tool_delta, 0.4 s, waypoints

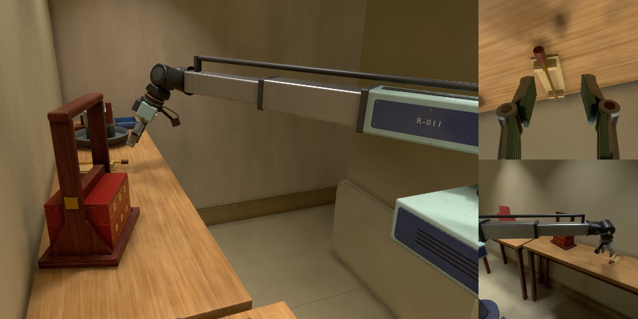R -337 336 1170, -49 87 -5, 3 -4 -100, 46. Camera 440, 0 32 95, 100 -1 0

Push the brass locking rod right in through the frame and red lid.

R510470532498499488500
